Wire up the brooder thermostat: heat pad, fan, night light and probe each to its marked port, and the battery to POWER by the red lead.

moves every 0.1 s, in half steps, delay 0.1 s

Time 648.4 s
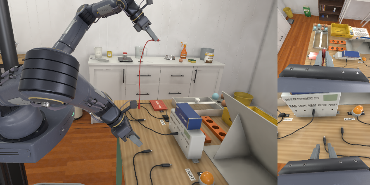C522 R508619412562577517527500404026e463533335 L524528500568572512517500401011e430505541

R535546505
R525540502
R513530501
R506518499
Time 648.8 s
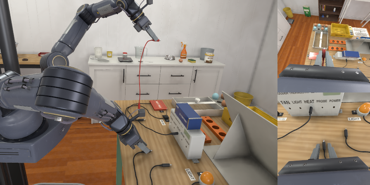C522 R516628413562577518527500404026e468541337 L524528500568572512517500401011e430505541

R504510498
hold
R504506498500500500474
hold
hold
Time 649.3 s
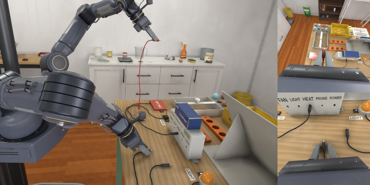C522 R516630413562576518527500404026e468543337 L524528500568572512517500401011e430505541

hold
hold
hold
hold
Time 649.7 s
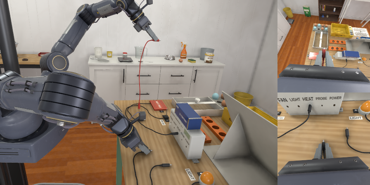C522 R516630413562576518527500404010e468543337 L524528500568572512517500401011e430505541

hold
R503482503e500478511
R507460510501502502500e499458518
R514442529501504502500e506446541
R523440549500506500500e518450558
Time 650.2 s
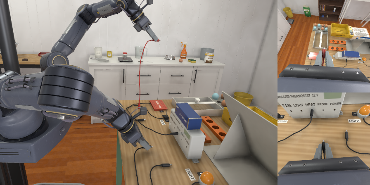C522 R517624415562577517526500404010e468540338 L524528500568572512517500401011e430505541

R531450567500506500500e531466572
R536466580500506500500e539482581
R539480588500504500500e544498592
R543490590500504500500e544512592
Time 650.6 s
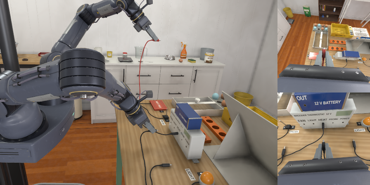C522 R523614430563577514522500403010e473534350 L524528500568572512517500401011e430505541

R546504589500506500500e541520598
R546516583e536526595
R542526569502504499500
R539532551502504499500
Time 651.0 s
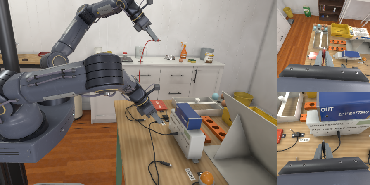C522 R534615451563577512518500402010e483541372 L524528500568572512517500401011e430505541

R531532528
R523526514
R512516503
hold
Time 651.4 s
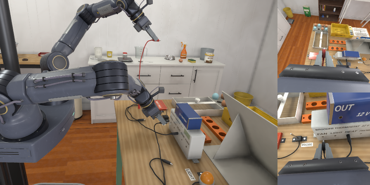C522 R538620455563577511517500402010e485545377 L524528500568572512517500401011e430505541

hold
hold
hold
hold
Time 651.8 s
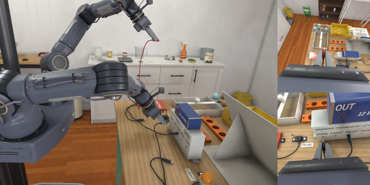C522 R538620455563577512518500402010e485545377 L524528500568572512517500401011e430505541

R511502500
R520502502
R522504501
R518504501
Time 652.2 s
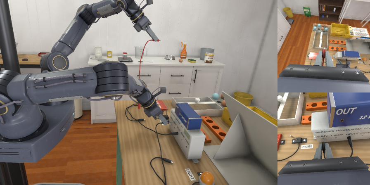C522 R541620456563577512518500402010e485546378 L524528500568572512517500401011e430505541

R515504500
R519502498
R523502499
R525502498
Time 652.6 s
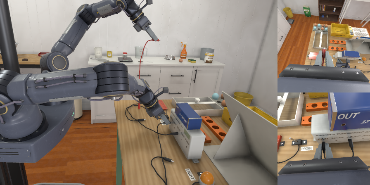C522 R543620456562577512518501402010e485546379 L524528500569572512517500401011e430505541

R525502498
R524502496
hold
R524502496
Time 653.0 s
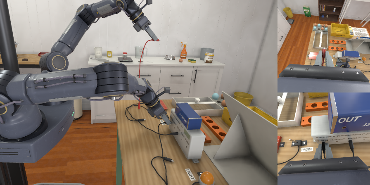C522 R544620456561578512518501402010e485547379 L524528500569572512517500401011e430505541

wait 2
R516504496
R507504497
R503504497
R500504496
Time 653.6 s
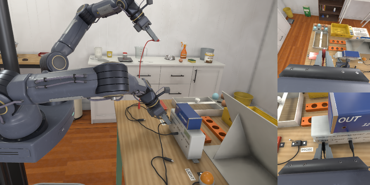C522 R544620456562577512518501402010e485547379 L524528500568572512517500401011e430505541

hold
hold
R501504497498502501516
hold
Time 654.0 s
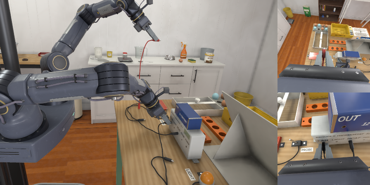C522 R544620456563577512518501402010e485546379 L524528500568572512517500401011e430505541

R501504497500500500500
hold
R498500496
R488486488
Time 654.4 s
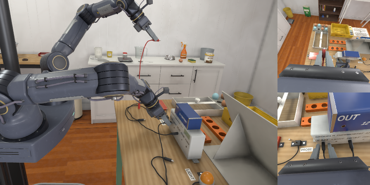C522 R543620456563577511517500402026e485546379 L524528500568572512517500401011e430505541

R477472473
R469466448
R464466426500502500500
R467474412e469456433
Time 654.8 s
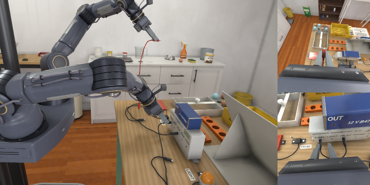C522 R538614448563576511517500402026e481538368 L524528500568572512517500401011e430505541

R469484407499502498500e466464430
R471492401499504498500e461464430
R473494401e456464432
R475500400502502499500
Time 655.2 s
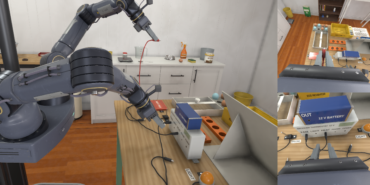C522 R530610428565575510515500401026e473532351 L524528500568572512517500401011e430505541

R477506399502504499500
R478510398
R481516404499502498500
R482524412499502498500
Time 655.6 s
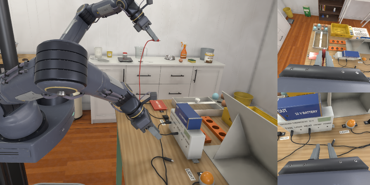C522 R526610410565575509514500401026e464528340 L524528500568572512517500401011e430505541

R487528427500504500500
R491530449
R496532469500502500500e492518482
R499522487e499514492
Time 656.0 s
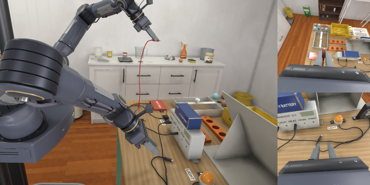C522 R522615394566574508512500401026e455529330 L524528500568572512517500401011e430505541

Re501500502
hold
hold
hold
